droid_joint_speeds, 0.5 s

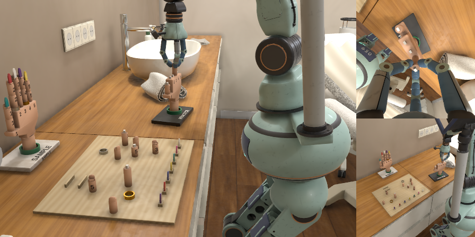R joints 27 1 121 5 51 40, 319 -163 202, 1 0 -100, 34 -94 0, 12, tips 0 -14 145, 12 7 146, -12 7 145. Torso joints 272. Base. Camera 150 1108 482, 12 -93 -36, -99 -12 -1

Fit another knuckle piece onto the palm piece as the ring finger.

[0.00, -0.01, -0.01, 0.00, 0.01, 0.00, 0.88, 0.000, -0.052, 0.027, 0.065, 0.038, 0.047, -0.063, 0.036, 0.044, 0.001, 0.000, 0.000, 0.000]
